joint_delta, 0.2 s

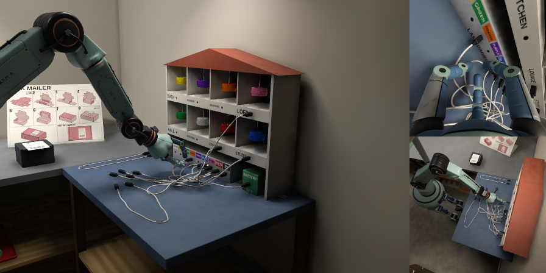R joints -8 36 104 18 -22 46, 660 77 53, 79 1 -62, 32 -86 39, 22, tips 0 -19 146, 16 10 147, -17 9 147. Torso joints 208. Base. Camera -17 -975 454, 58 78 -24, 80 -59 1

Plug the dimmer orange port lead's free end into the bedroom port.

R499505498494497505499t500501500i500500500m500500500
